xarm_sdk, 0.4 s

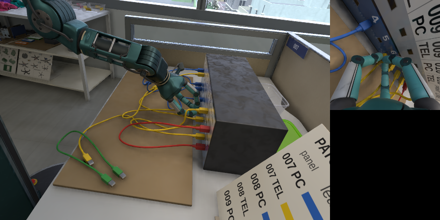R 478 -299 59, 57 -52 -63, -34 -85 39, 5, tips 0 -15 151, 1 1 147, -13 8 151. Base. Camera 35 -687 442, 52 64 -57, 81 -59 7
arm.set_servo_cartesian([478.0, -299.2, 59.4, 148.3, -42.0, 0.4])
arm.set_gripper_position(27)
arm.move_thumb(0.0, -15.0, 151.3)
arm.move_index(1.5, 0.9, 147.1)
arm.move_middle(-13.1, 7.6, 151.0)
base.move(0.0, 0.0, 0.0)

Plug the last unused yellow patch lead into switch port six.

arm.set_servo_cartesian([481.3, -302.8, 59.6, 148.2, -42.1, 0.5])
arm.set_gripper_position(0)
arm.move_thumb(0.0, -3.4, 145.7)
arm.move_index(-5.6, -3.2, 142.6)
arm.move_middle(1.9, -1.0, 142.4)
base.move(0.1, 0.0, 0.0)
